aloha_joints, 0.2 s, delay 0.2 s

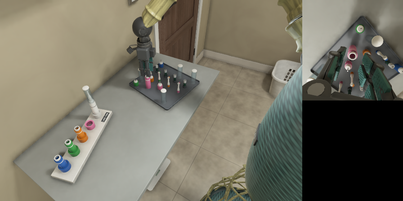R joints 135 30 17 107 -53 -43 23, 716 -304 123, 0 0 -100, 19 -98 0, 41. Torso joints 663. Base. Camera 290 367 724, 37 -59 -72, -88 -46 -7
[2.362, 0.525, 0.288, 1.875, -0.917, -0.751, 0.408, 0.37, 0.663, 0.000, 0.000, 0.000]

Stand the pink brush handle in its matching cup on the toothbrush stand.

[2.335, 0.520, 0.287, 1.868, -0.928, -0.730, 0.416, 0.37, 0.663, 0.000, 0.000, 0.000]
